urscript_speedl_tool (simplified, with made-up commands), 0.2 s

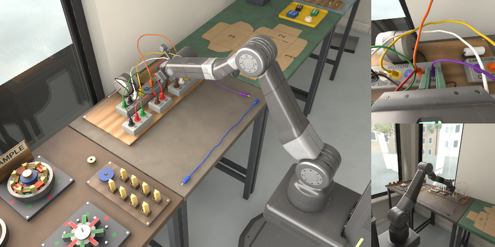R -149 950 1241, -56 71 42, 60 0 80, 11. Base. Camera 1839, -2 71 71, 100 3 0

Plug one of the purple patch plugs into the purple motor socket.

speedl(in_tool([-0.004, 0.000, 0.003, 0.00, 0.00, 0.00]), a=5)
rq_move(195)
set_base([0.000, 0.000, 0.00])
